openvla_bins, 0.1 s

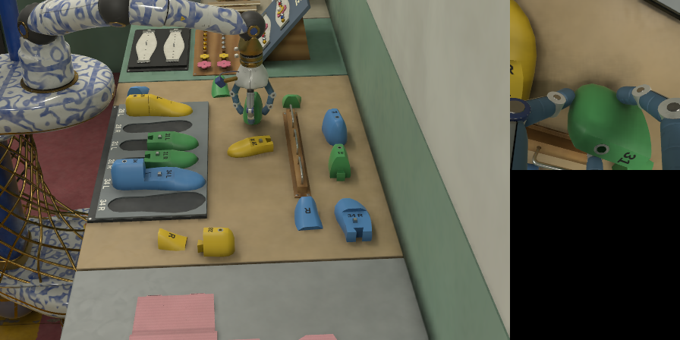R -7 -153 2071, 2 82 57, 8 -57 82, 52, tips 0 -33 146, 31 17 146, -30 17 146. Base. Camera 1078, -2 -83 -56

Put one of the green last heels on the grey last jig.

113 127 116 129 143 139 67 128 128 128 128 128 128 128 128 128 128 128 128
